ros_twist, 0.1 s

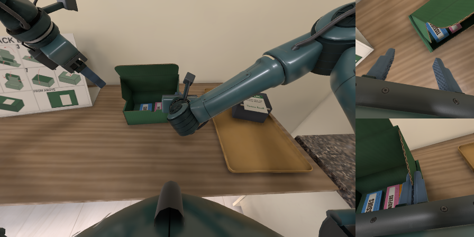R 525 -25 997, 96 1 -29, 0 -100 -4, 1. L 467 224 1105, 46 -15 -87, -66 -72 -22, 70. Base. Camera 112 -4 1259, 73 -3 -68, -5 -100 0

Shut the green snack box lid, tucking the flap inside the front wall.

right_twist: {linear: {x: 0.000, y: 0.000, z: 0.000}, angular: {x: 0.00, y: 0.00, z: 0.00}}
right_gripper: {position: 0.000}
left_twist: {linear: {x: 0.024, y: -0.019, z: 0.094}, angular: {x: 0.32, y: 0.31, z: -0.59}}
left_gripper: {position: 0.070}
cmd_vel: {linear: {x: 0.000, y: 0.000}, angular: {z: 0.00}}
